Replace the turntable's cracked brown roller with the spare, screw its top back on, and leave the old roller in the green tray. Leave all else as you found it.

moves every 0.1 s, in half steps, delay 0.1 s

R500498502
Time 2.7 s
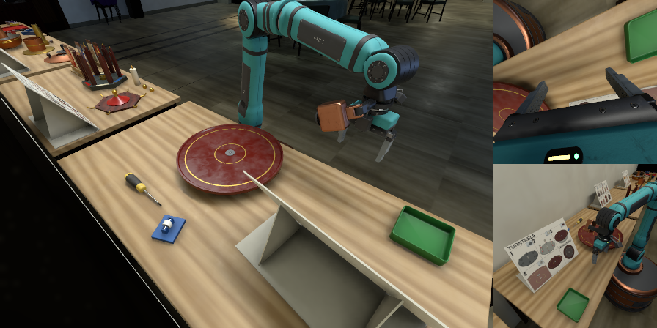C542 R580607384500600500564500423110

R491496506
R477492510498498500500
R447486521496494501500
R412480532494490501500
R381474543492486503500
R360474551490486504500
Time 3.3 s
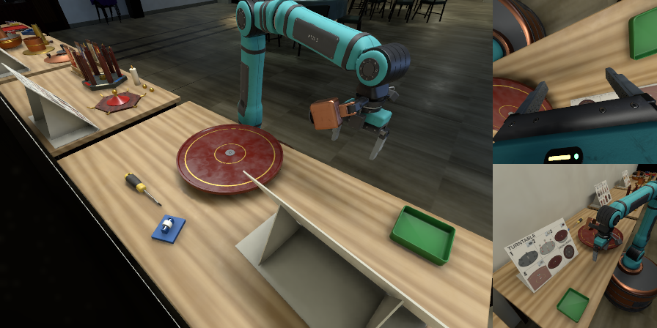C542 R574606386500600499566499425110

R351474555489486506500
R347476555489486506500
R345480555489488508500
R343484556491490509500
R345486555491492509500
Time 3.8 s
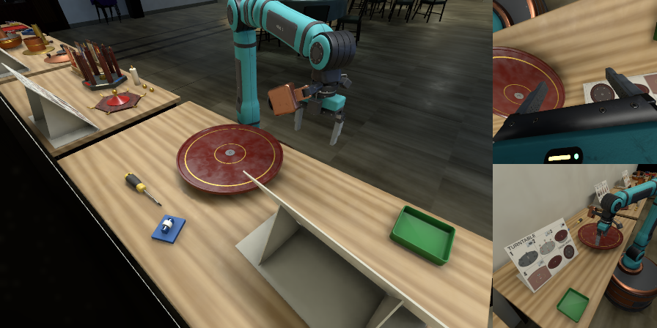C542 R546601396498600493573496432110

R351490555491494509500
R374492547493496509500
R404494536495498509500
R439496524
R468498513
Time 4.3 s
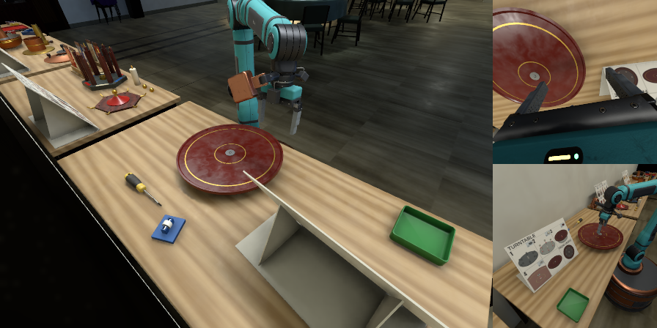C542 R519600405494599488576497435110

R485498507
hold
R498498502
hold
hold
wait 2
